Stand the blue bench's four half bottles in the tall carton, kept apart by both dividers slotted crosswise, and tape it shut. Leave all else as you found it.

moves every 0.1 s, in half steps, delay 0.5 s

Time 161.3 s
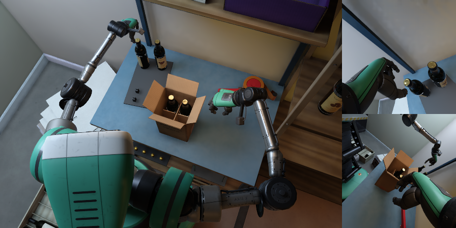C566 R529775368500600499408500539023t515528625i524566625m506565625r490540566l478539559e561731281 L433792486502600508479508403036t515489625i515418625m507457575r490460566l479461560e385750384

L499536498t500500499i500500501
L502520499t501492499i501508499m500500499r500500499l500500499
Lt500498500i500501500m499500500r500499500l501500500
Lt500494500i500507499m500500499
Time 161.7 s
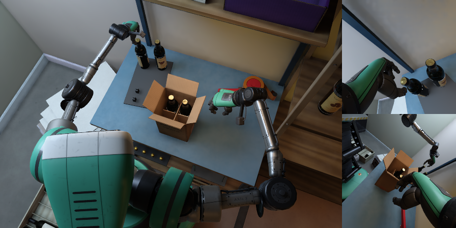C566 R529775368500600499408500539023t515528625i524566625m506565625r490540566l478539559e561731281 L434799486502600508479508403029t515484625i515423625m507457575r490460566l479461560e387751383

Lt499500500i499501500m500500501r500500501l500500501
Lt500496500i500504500
Li500503500
Lt500496500i500504500
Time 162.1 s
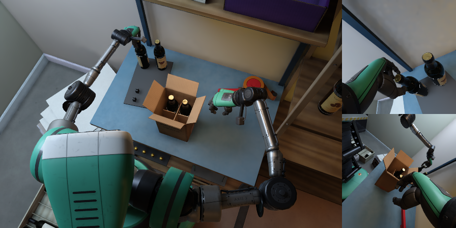C566 R529775368500600499408500539023t515528625i524566625m506565625r490540566l478539559e561731281 L434806486502600509479509403024t515481624i515427626m507457574r490460566l479461559e388754382

Lt500496500i500499500
Lt500501500i500501500
Lt501488497i502514496m500500498r500500498l500500498
Lt502475491i504526490m500500497r500500497l501500497
